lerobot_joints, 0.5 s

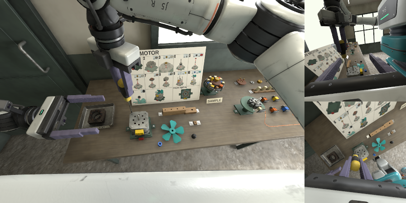R joints 98 -3 -80 80 -83 100 -61, 404 89 1065, 0 0 -100, -57 -82 0, 29. L joints 53 89 -86 116 0 57 -123, 328 177 1038, 9 -99 -6, -100 -9 0, 113. Torso joints 393. Base. Head -1 54. Camera 143 -1 1353, 59 -1 -81, -2 -100 0
{"right_j1.pos": 98.5, "right_j2.pos": -3.5, "right_j3.pos": -80.3, "right_j4.pos": 79.6, "right_j5.pos": -83.4, "right_j6.pos": 100.3, "right_j7.pos": -60.7, "right_grip.pos": 22, "left_j1.pos": 53.3, "left_j2.pos": 88.9, "left_j3.pos": -86.1, "left_j4.pos": 115.6, "left_j5.pos": 0.0, "left_j6.pos": 57.2, "left_j7.pos": -122.7, "left_grip.pos": 88, "t1.pos": 393.5, "forward.pos": 0.0, "left.pos": 0.0, "turn_left.pos": 0.0, "pan.pos": -1.0, "tilt.pos": 54.0}

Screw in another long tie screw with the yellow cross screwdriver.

{"right_j1.pos": 98.1, "right_j2.pos": -4.1, "right_j3.pos": -79.8, "right_j4.pos": 79.0, "right_j5.pos": -83.8, "right_j6.pos": 100.9, "right_j7.pos": -124.7, "right_grip.pos": 0, "left_j1.pos": 53.2, "left_j2.pos": 88.9, "left_j3.pos": -86.2, "left_j4.pos": 115.5, "left_j5.pos": 0.0, "left_j6.pos": 57.2, "left_j7.pos": -122.8, "left_grip.pos": 88, "t1.pos": 394.1, "forward.pos": 0.0, "left.pos": 0.0, "turn_left.pos": 0.0, "pan.pos": -1.0, "tilt.pos": 53.9}
